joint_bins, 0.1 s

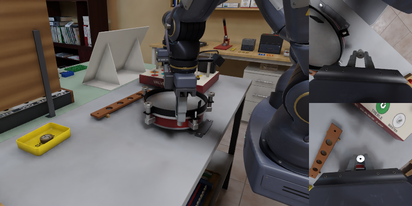R joints 3 43 21 89 -40 62 -91, 514 -138 101, -1 -1 -100, -79 -61 1, 23. L joints -9 19 6 127 -31 44 71, 338 159 108, -1 0 -100, -54 84 0, 23. Torso joints 497. Base. Camera 142 644 369, 45 -79 -40, -87 -50 1

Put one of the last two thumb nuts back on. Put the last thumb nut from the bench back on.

131 125 138 130 124 134 91 34 117 127 124 125 134 134 168 34 128 128 128 128
